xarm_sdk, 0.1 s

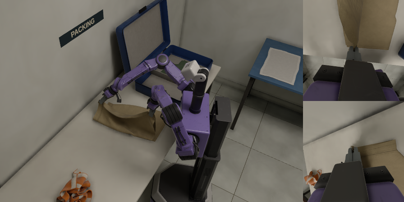R 683 -181 126, 62 16 -77, -31 -85 -42, 5. L 311 -59 196, 14 1 -99, -45 -89 -7, 4. Base. Camera 220 1167 1535, 6 -71 -70, -99 -13 5
right.set_servo_cartesian([683.0, -180.7, 125.9, -151.1, -28.5, -34.7])
right.set_gripper_position(45)
left.set_servo_cartesian([311.2, -59.2, 196.4, -175.9, -6.9, -27.3])
left.set_gripper_position(33)
base.move(0.0, 0.0, 0.0)

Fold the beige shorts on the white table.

right.set_servo_cartesian([690.2, -147.2, 126.7, -151.1, -28.5, -31.7])
right.set_gripper_position(33)
left.set_servo_cartesian([314.2, -43.4, 196.3, -175.6, -6.5, -24.3])
left.set_gripper_position(0)
base.move(0.0, 0.0, -2.1)
